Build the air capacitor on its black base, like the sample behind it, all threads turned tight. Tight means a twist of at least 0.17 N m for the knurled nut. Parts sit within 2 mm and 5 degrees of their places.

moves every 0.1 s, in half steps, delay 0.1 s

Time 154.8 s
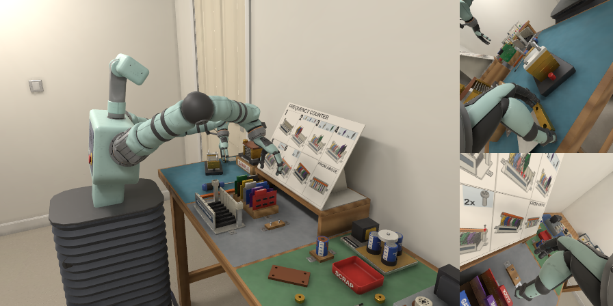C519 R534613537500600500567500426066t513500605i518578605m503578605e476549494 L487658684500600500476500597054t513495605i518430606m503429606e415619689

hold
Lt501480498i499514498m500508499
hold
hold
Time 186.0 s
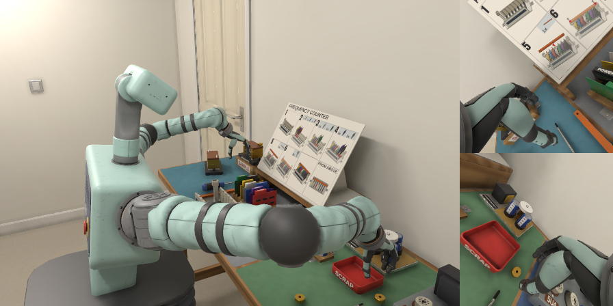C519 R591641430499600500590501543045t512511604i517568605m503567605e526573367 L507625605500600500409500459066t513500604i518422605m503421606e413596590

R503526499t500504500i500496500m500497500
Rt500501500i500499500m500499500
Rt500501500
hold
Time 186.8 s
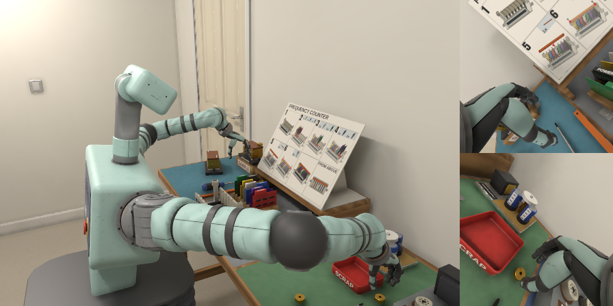C519 R593650430500600500591500542040t513513604i518565605m503565605e527576368 L507625605500600500409500459066t513500604i518422605m503421606e413596590

R496536500e510514512
R497532501e508512511
R497526501e508512511
R496514498
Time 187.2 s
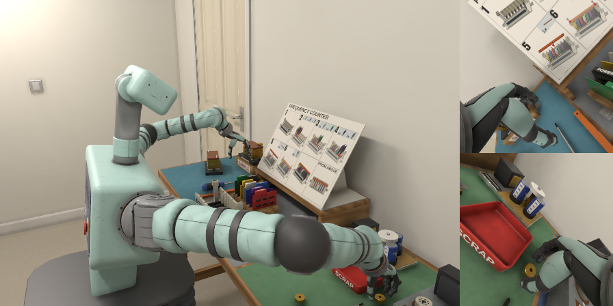C519 R593657430500600500591500542040t513513604i518565605m503566605e529578370 L507625605500600500409500459066t513500604i518422605m503421606e413596590

R496502498501500498500
R498496499
hold
hold
hold
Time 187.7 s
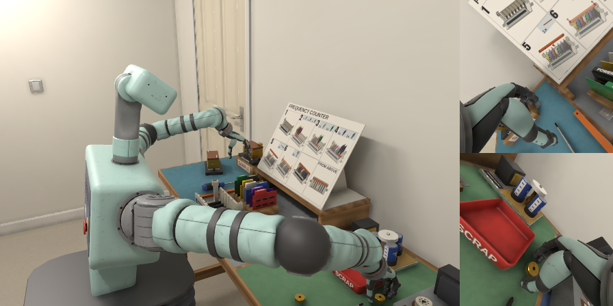C519 R593658430500600500591500542040t513513604i518565605m503566605e529579370 L507625605500600500409500459066t513500604i518422605m503421606e413596590

Rt500505500i500495500m500495500
hold
Ri500495500m500495500
Rt500504500i500494500m500495500
Rt500504500i500494500m500495500
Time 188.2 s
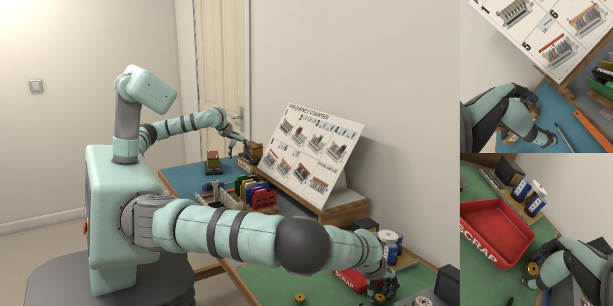C519 R592658430500600500591500542029t513518604i517559606m504560605e529579370 L507625605500600500409500459066t513500604i518422605m503421606e413596590

Rt500504500i500494500m500495500
Rt500504500i500494500m500495500
Rt500504500i500494500m500495500
Rt500499500i500499500m500495500
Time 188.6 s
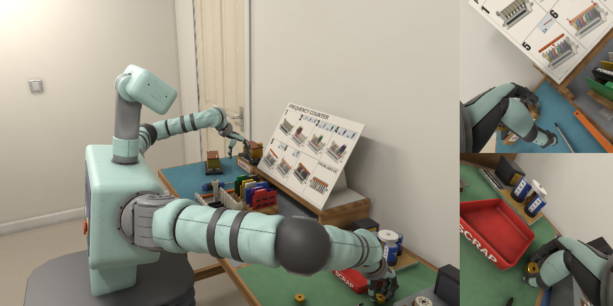C519 R593658430500600500591500542021t513521605i518553606m504554606e529579370 L507625605500600500409500459066t513500604i518422605m503421606e413596590

Rt500505499i500497499m500499499
Rt501512497i500493497m500498498
Rt501519495i500490496m500497498
Rm500495498
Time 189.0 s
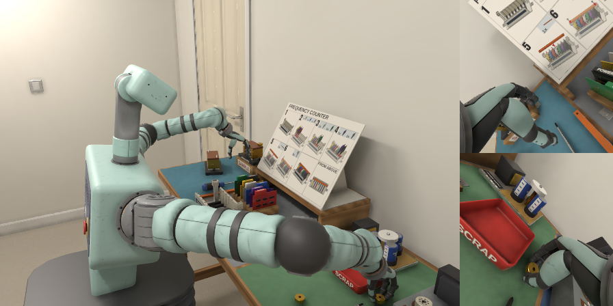C519 R593658430500600500591500542018t513522604i518552605m503554605e529579370 L507625605500600500409500459066t513500604i518422605m503421606e413596590

Ri499490497m500494498
Rt502516495
hold
Ri499489496
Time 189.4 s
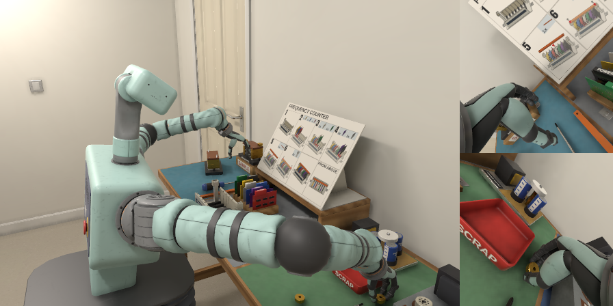C519 R592658430500600500591500542017t513523604i518552605m503554605e529579370 L507625605500600500409500459066t513500604i518422605m503421606e413596590

R498484499
R498460499
R487434514500496500500
R467418535500486500500
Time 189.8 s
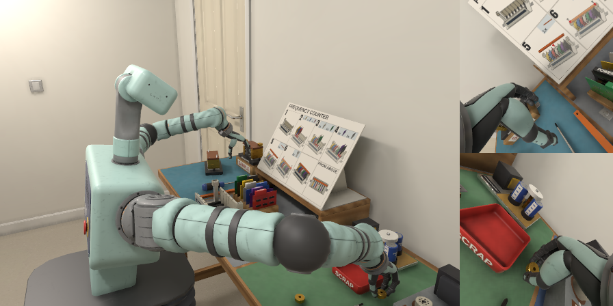C519 R592650432500600500590499543017t513523604i517552605m503554605e527575369 L507625605500600500409500459066t513500604i518422605m503421606e413596590

R449424559500478500500
R431446582499470502500
R425462594499466502500
R423468598500466500500
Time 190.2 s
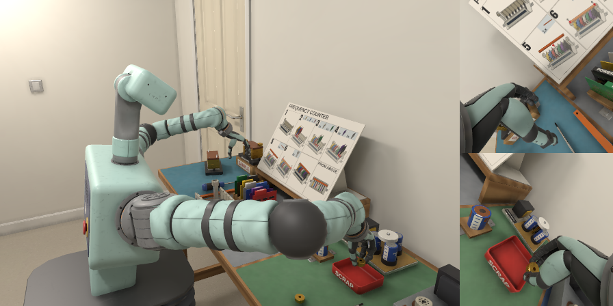C519 R578638448500600500579500561017t513523604i517552605m503554605e527570371 L507625605500600500409500459066t513500604i518422605m503421606e413596590

R422468595502466501500
R420468594502464501500e517482546
R420468594502464501500e518478558
R420468594500466500500e520486563
